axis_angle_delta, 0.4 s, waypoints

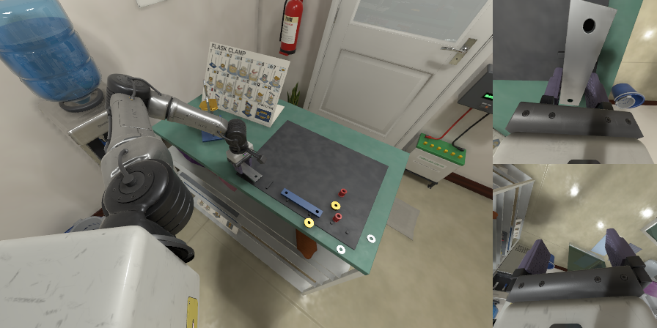R 479 -336 299, 0 0 -100, 0 -100 0, 94. L 214 552 31, 12 -9 -99, -81 -59 -4, 40. Base. Head 83 53. Camera 169 74 675, 7 60 -80, 99 -12 0

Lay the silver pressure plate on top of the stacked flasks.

right position: 0.0 0.1 0.0
left position: -3.4 1.8 7.0; rotation: -0.51 -0.83 -0.21 0.1; gripper: 0.0
base: 0.0 0.0 0.0
head: -0.1 0.0
